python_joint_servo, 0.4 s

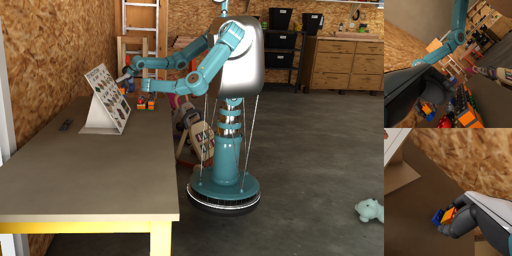R joints 55 10 -44 63 15 -64 39, 651 -127 777, -2 1 -100, 100 -4 -2, 26, tips 15 26 124, 22 66 125, 4 67 125. L joints 42 24 -49 76 116 -55 -86, 468 -8 820, 0 -64 -77, 0 77 -64, 0, tips 14 -43 122, 22 -51 126, 4 -50 125. Torso joints 275. Base. Camera 413 1877 1223, -9 -95 -31, -100 8 5
right.servo_j([0.951, 0.175, -0.766, 1.092, 0.261, -1.123, 0.677])
right.gripper.move(0.026)
right.move_thumb(0.015, 0.026, 0.124)
right.move_index(0.022, 0.066, 0.125)
right.move_middle(0.004, 0.067, 0.125)
left.servo_j([0.733, 0.411, -0.850, 1.332, 2.028, -0.955, -1.500])
left.gripper.move(0.000)
left.move_thumb(0.014, -0.043, 0.122)
left.move_index(0.022, -0.051, 0.126)
left.move_middle(0.004, -0.050, 0.125)
torso.move(0.275)
base.move(0.000, 0.000, 0.000)

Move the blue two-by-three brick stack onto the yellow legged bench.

right.servo_j([0.949, 0.130, -0.774, 0.928, 0.236, -0.979, 0.667])
right.gripper.move(0.011)
right.move_thumb(0.019, 0.054, 0.114)
right.move_index(0.020, 0.048, 0.119)
right.move_middle(0.004, 0.058, 0.121)
left.servo_j([0.733, 0.411, -0.850, 1.331, 2.029, -0.956, -1.502])
left.move_index(0.022, -0.049, 0.125)
left.move_middle(0.004, -0.049, 0.125)
